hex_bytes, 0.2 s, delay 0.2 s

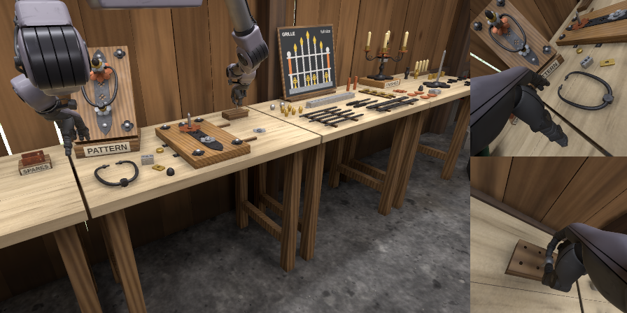R -2 433 1536, -3 100 6, -30 -6 95, 4, tips 13 32 108, 22 58 110, 5 44 67, -11 40 60, -27 37 55. L -493 349 850, 0 100 0, 6 0 -100, 96, tips 15 12 123, 26 -105 124, 5 -106 125, -16 -106 122, -40 -102 103. Base. Camera 1323, -1 43 90, 100 3 0

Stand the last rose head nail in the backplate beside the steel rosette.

80A7E67FC8018007E5FFF8008008008008008008008007EE800800800800800800800800800800800800000800800800800800800800800800800800800800800800800800800
